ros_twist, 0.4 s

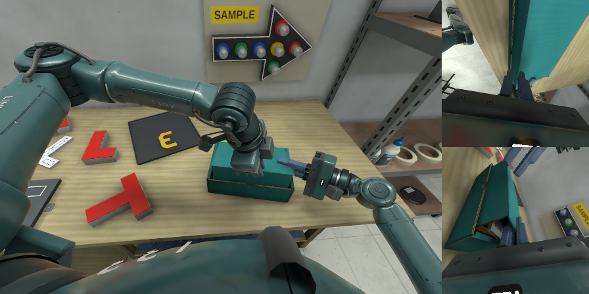R 464 -60 104, 31 93 -17, 33 6 94, 6. L 394 2 150, 22 -30 -93, 97 -2 24, 12. Base. Head 15 46. Camera 107 21 508, 67 18 -72, 26 -97 0

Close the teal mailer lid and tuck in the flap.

right_twist: {linear: {x: 0.000, y: 0.001, z: -0.002}, angular: {x: 0.00, y: -0.01, z: 0.00}}
right_gripper: {position: 0.018}
left_twist: {linear: {x: 0.068, y: 0.040, z: -0.026}, angular: {x: 0.30, y: 0.00, z: -0.44}}
left_gripper: {position: 0.012}
cmd_vel: {linear: {x: 0.000, y: 0.000}, angular: {z: 0.000}}
head: {pan: 0.00, tilt: 0.00}
